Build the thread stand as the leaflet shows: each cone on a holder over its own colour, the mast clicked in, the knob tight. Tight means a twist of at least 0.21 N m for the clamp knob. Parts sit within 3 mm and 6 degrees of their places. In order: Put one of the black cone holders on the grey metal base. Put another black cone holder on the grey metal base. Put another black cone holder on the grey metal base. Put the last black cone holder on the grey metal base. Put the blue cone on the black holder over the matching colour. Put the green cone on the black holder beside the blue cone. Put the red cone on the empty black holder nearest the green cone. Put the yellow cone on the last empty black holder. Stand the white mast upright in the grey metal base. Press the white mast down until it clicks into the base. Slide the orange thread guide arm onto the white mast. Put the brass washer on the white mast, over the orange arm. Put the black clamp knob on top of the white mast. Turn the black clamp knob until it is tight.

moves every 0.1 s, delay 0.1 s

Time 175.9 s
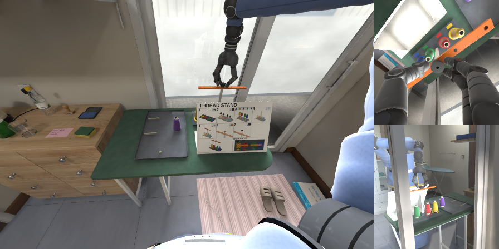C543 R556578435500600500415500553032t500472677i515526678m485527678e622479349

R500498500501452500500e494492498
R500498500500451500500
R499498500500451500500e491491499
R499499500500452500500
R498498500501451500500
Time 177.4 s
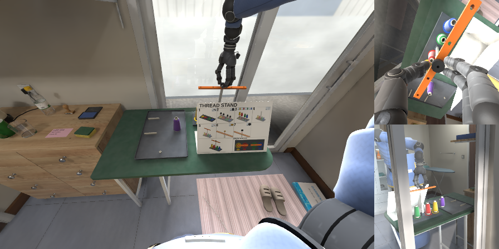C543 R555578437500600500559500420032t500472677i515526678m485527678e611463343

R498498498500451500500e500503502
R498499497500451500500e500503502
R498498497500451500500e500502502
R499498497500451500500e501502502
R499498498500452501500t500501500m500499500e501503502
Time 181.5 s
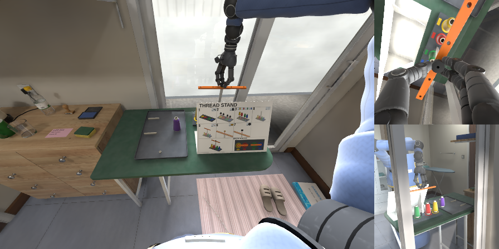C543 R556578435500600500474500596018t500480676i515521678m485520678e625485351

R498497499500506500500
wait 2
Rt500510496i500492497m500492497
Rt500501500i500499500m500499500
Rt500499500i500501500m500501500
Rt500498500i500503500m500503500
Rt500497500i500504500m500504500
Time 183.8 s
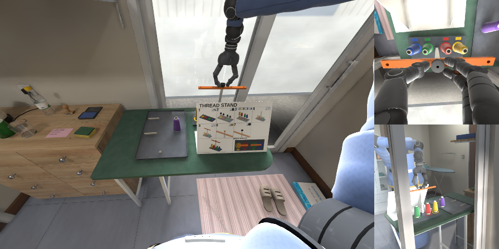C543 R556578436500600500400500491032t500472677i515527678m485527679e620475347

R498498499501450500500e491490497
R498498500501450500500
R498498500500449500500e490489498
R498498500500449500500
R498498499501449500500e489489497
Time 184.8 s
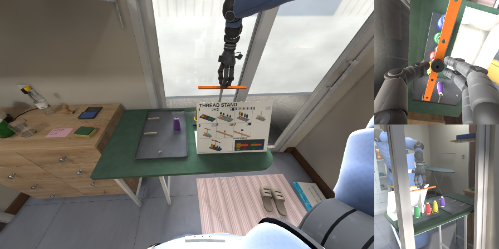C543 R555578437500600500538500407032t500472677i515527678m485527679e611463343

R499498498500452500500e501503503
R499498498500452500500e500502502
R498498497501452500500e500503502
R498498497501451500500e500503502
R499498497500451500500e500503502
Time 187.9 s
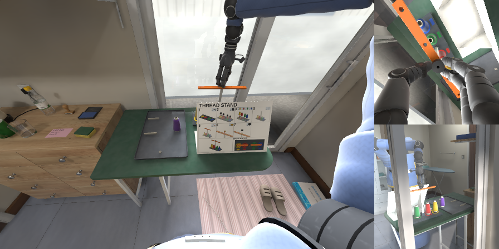C543 R556578436500600500428500430018t500480676i515521677m485520678e623483351

R499497497500549500500e502508504
R499497497500549500500e501505502
R499497497500549500500e499502502
R498497497500548500500e499502502
R498497497500547500500e499502502
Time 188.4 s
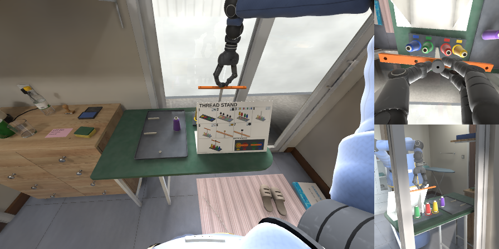C543 R556578436500600500401500513018t500479676i515520677m485520678e624485351

R498497497500547500500e499502502
R498497498500547500500e499502502
R498497498500547500500e499502502
R497497498500548500500e499502502
R497497498500545500500e499502502
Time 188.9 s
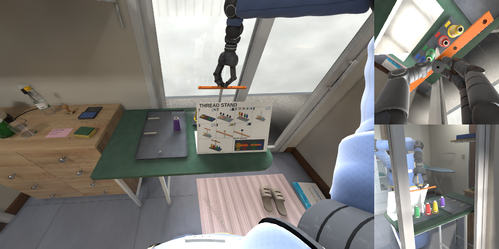C543 R556578435500600500447500584018t500479676i515520677m485520678e624485351

R498497498500529500500
R498497498500511500500
hold
hold
Rt500514495i500490497m500490497
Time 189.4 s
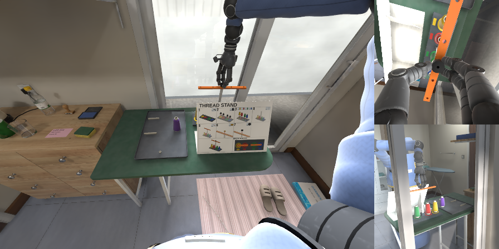C543 R556578435500600500479500598021t500478676i515521678m485521678e624485351

Rt500505498i500497499m500496499
Rt500499500i500501500m500501500
Rt500498500i500502500m500502500
Rt500497500i500503500m500503500
R499498499t500496500i500504500m500504500
hold
Ri500501500
Rt500499500
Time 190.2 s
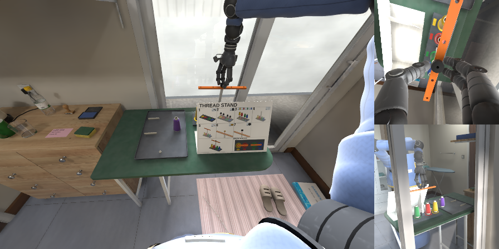C543 R556578435500600500479500598030t500474677i515526678m485526678e624485351

Rt500499500i500501500m500501500
R499498498500497500500t500499500e498498500
R499498499500480500500t500499500e495491497
R500498499500461500500
R500498499500453500500e496492497
R501498500500451500500
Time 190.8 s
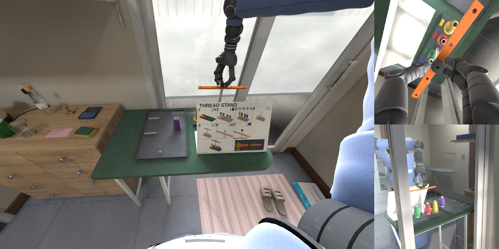C543 R556578435500600500437500578032t500472677i515527678m485526678e623481349

R500498500500451500500e495492498
R499499499500451500500
R499498500501451500500e494492498
R500498500501451500500
R499498500500451500500e493491497
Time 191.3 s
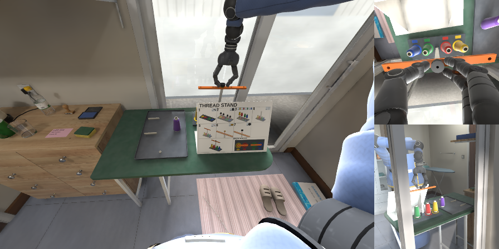C543 R556578436500600500400500497032t500472677i515527678m485526678e620475347

R499498500500451500500
R498498500500451500500e491490498
R498498499500451500500
R498498499501451500500e490490498
R498498500501449500500
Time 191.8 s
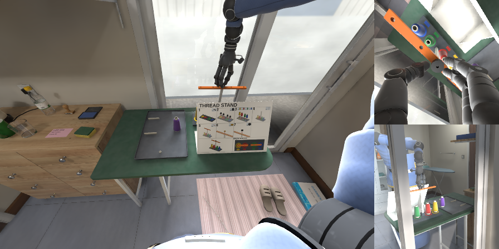C543 R556578437500600500441500419032t500472677i515527678m485526678e615469345

R498498499500450500500
R498498499500451500500e489489497
R498498498500451500500
R498498498501451500500e496497500
R498499498501451501500e501504503
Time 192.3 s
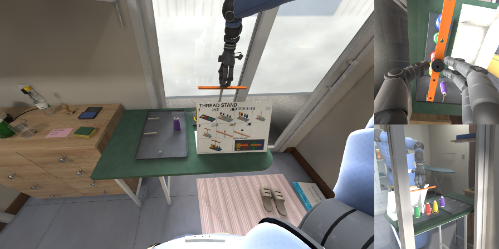C543 R555578437500600500529500404032t500472677i515527678m485526678e611463343

R499499498500451501500e501504503
R499498498500452500500e499503503
R498498498501462500500t500505500i500495500m500494500
R498498498501481500500
Rt500505500i500495500m500494500
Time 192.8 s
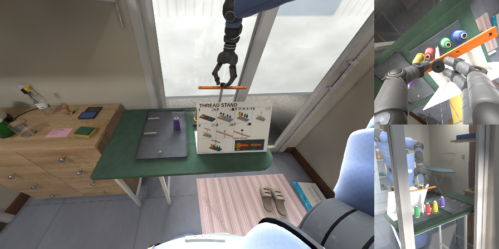C543 R555578436500600500585500447025t500476677i515524678m485523679e611462342

Rt500505500i500495500m500494500
Rt500501500i500499500m500498499
Rt500510496i500492497m500491496
Rt500521491i500484494m500483493
Rt500529486i500477490m500476490
R499498499500511500500t500527487i500478491e506513508
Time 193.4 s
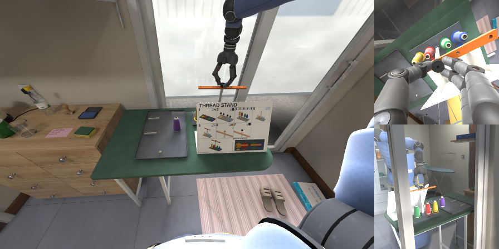C543 R555578436500600500585500447018t500480676i515521678m485520678e611462342

R499498499500531500500t500527487i500477491
R500498499500546500500
R500497499500550500500
R500497499500550500500i500478491
R500498499499551500500e505514508
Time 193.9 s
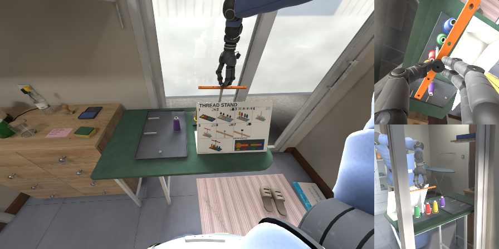C543 R555578437500600500524500403017t500480676i515520678m485519678e617471346

R500497499499551500500
R500497498500550500500
R500497498500550500500e506514507
R500497498500550500500
R500497497500549499500e504512506
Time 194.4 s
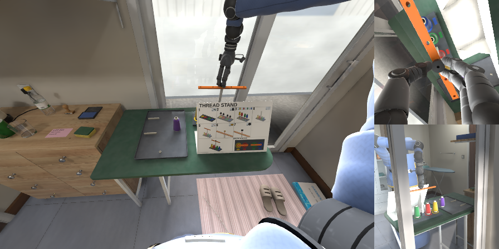C543 R556578436500600500436500423017t500480676i515520678m485519678e621477348

R499497497500549500500
R499497497500549500500e503510505
R499497497499549500500
R499497497499549500500
R499497497500548500500e503510505
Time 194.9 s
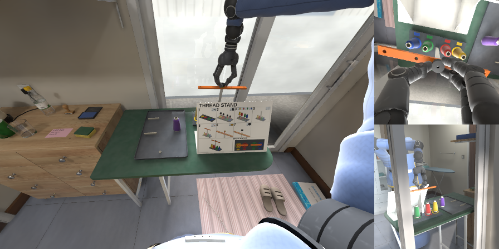C543 R556578436500600500400500502017t500480676i515520678m485519678e624483350

R498497497500549500500
R497497497500549500500e501508504
R498497498500544500500e497499501
R498497498500537500500e493489498
R498497498500532500500e491484496
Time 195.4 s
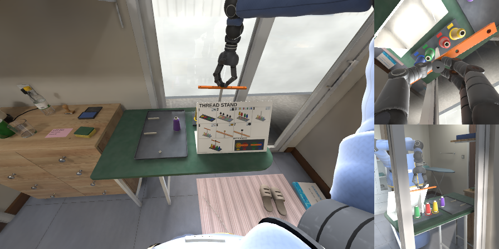C543 R556578435500600500432500574017t500480676i515519677m485520678e623482350

R498497498500530500500e491486496
R498497499500529500500
R499497499500529500500e500504503
R499497499500523500500i500481492m500475490
R499497499500513500500
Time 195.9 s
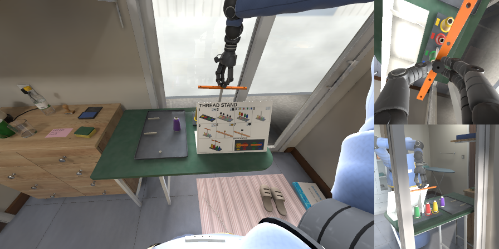C543 R556578435500600500474500597018t500480676i515519677m485521678e622479349

hold
hold
Rt500521491i500485495m500480493
Rt500507497i500495498m500493498
Rt500499500i500501500m500501500
Rt500498500i500502500m500502500
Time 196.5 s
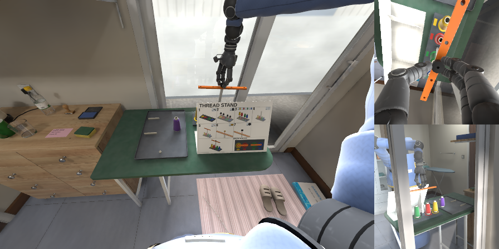C543 R556578435500600500477500597020t500478676i515519678m485522679e622479349

R500498499t500498500i500504500m500503500
Rt500497500i500504500m500503500
Rt500495500i500506500m500504500
Rt500495500i500506500
Rt500497500m500502499
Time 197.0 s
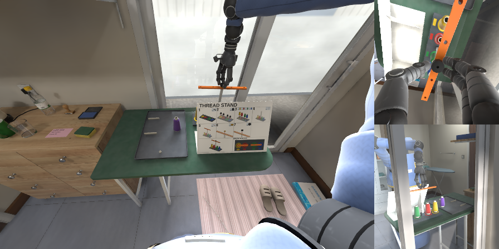C543 R556578435500600500479500598031t500473677i515525678m485527679e622479349

Ri500502500
hold
Ri500499500
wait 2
R499490498502500499500t500492500i500508500m500508500e494489496
R497482497503500498500e489478491
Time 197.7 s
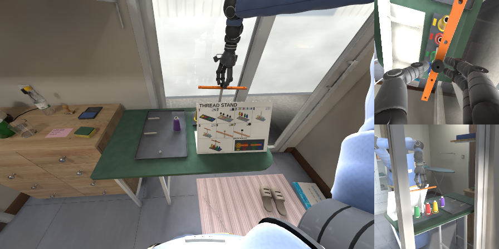C543 R556577435501600501479500598037t500470677i515529678m485529678e621477348

R490478490503500497500e490479490
R483482481503500497500e495487493
R475487472503500497500e498491494
R469490465e497491495
R465488461501500499500e495491495
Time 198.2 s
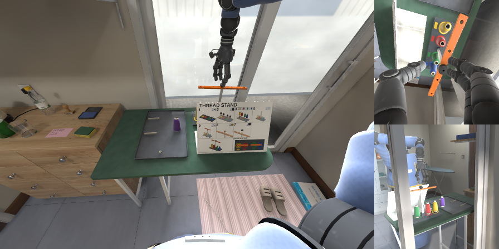C543 R546569424505600506479495598050t500463677i515536678m485536678e619468343

R464484461e492487493
R465480462e486476487
R468479464e485475487
R475482470e490484491
R482489479
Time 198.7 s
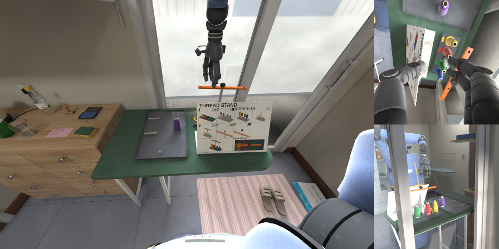C543 R530560406506600507479494598050t500463677i515536678m485536678e613457337

R491494490
hold
hold
hold
R498498498
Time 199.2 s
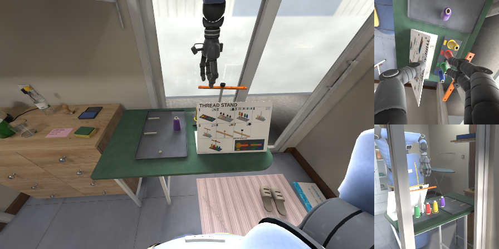C543 R528559404506600507479495598050t500463677i515536678m485536678e612456336

hold
hold
hold
hold
hold
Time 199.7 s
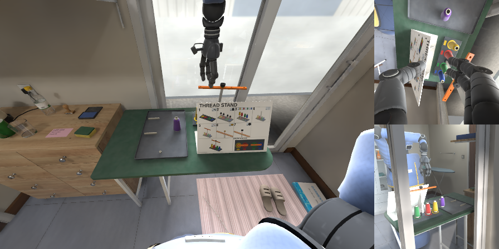C543 R528559404505600506479495598050t500463677i515536678m485536678e612456336

hold
hold
hold
hold
hold
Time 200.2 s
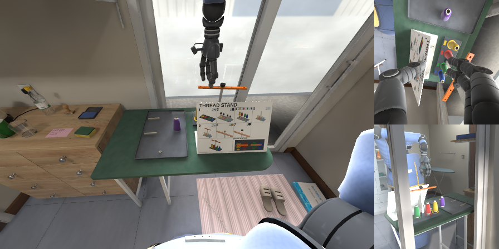C543 R528559404505600507479495598050t500463677i515536678m485536678e612456336

done
